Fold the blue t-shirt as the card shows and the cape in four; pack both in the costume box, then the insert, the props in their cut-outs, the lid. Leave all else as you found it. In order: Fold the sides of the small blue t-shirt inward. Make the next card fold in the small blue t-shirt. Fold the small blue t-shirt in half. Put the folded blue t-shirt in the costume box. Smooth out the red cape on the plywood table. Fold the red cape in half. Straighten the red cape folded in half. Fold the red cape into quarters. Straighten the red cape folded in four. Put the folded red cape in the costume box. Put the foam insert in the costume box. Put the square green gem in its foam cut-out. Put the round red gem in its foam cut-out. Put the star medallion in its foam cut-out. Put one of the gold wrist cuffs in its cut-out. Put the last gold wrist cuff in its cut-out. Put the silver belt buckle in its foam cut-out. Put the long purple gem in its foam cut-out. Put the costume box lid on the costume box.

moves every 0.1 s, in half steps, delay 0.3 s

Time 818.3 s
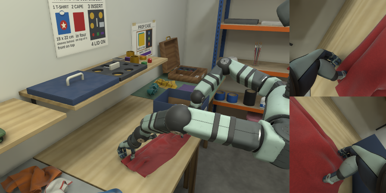C523 R543675521499600501425498567081t513494604i518589604m503589605r489590602e604581529 L480674467498600502574503433030t513482604i518439605m504440605r489439602e526586397

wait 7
Rm500497501
Rt500500499
hold
hold
Rt500498501
Rt500496501
Rt500496500
hold
hold
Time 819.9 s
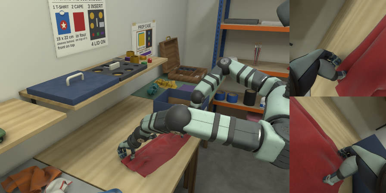C523 R543675521499600501425498566081t513492603i518589604m503590605r489590602e604581529 L480674467498600502574503433030t513482604i518439605m504440605r489439602e526586397

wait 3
R506508499t500503501i500497501r500498500
R506506499i500495501m500499500r500495500
R504500499t500509502i500492502m500497500r500492500
R504494497t500515503i499490502m500495501
R502488500498502498500t500519503i499489502m500493501r500495500
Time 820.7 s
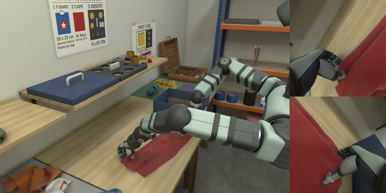C523 R543675521499600501425499566081t513490603i518588604m504590605r489589602e604581529 L480674467498600502574503433030t513482604i518439605m504440605r489439602e526586397

R500482500498502498500
R498480500t500509501i500494500m500496500r500497500
R495484505t500506500i500496500m500497500
R490486510t500487497i501507498m500499499r500497500
R488488511t500489497i501505498m500497499r500494500
